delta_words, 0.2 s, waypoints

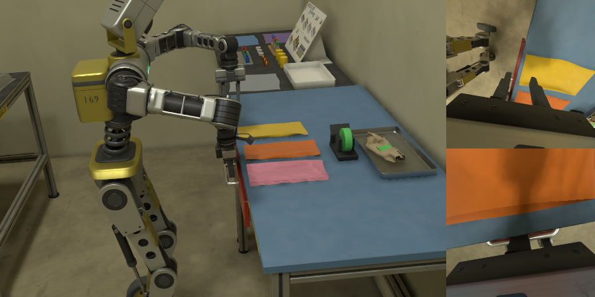R -22 904 1626, 7 100 1, 7 0 -100, 0. L -8 704 1855, 1 99 -14, 100 0 8, 38. Base. Camera 1713, -3 44 90, 100 6 0

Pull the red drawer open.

R down 10 tipaway 0 open 1 L right 0 B500500500
